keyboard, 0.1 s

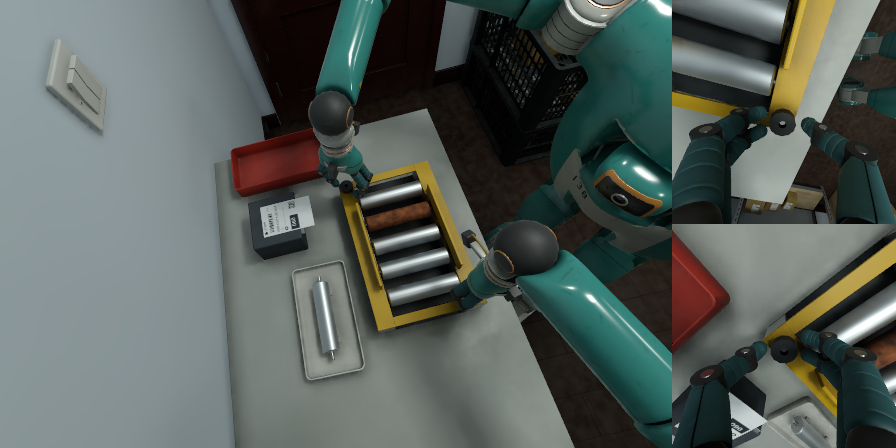R -62 674 400, 1 100 0, 93 -1 -37, 37, tips 0 -28 146, 12 27 147, -12 26 147. L 186 671 149, 1 100 -1, 90 0 43, 37, tips 0 28 145, 12 -27 146, -12 -26 147. Base. Camera 1547, -12 90 41, 99 13 0

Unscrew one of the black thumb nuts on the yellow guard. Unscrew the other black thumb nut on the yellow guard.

R> e12 x11 thumb 0 2 0 index 0 -1 0 middle 0 -1 0 L> e12 x9 thumb 0 -1 0 index 0 2 0 middle 0 1 0
